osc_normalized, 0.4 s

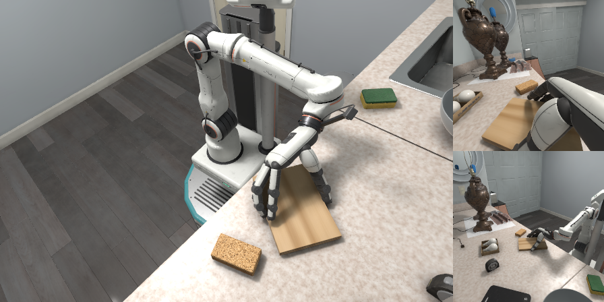R 296 483 30, 48 51 -71, 81 -58 14, 136, tips 23 -14 175, 30 138 180, 6 149 178, -19 149 172, -40 151 143. Camera 624 625 671, -44 -47 -76, -63 77 -12

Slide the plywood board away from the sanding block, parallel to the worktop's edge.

[-0.074, 0.010, 0.000, -0.003, -0.003, 0.188, -0.77, -0.009, 0.000, 0.000, -0.001, -0.006, 0.002, 0.000, 0.000, 0.000, 0.002, -0.006, -0.001, 0.000, 0.000, 0.000]
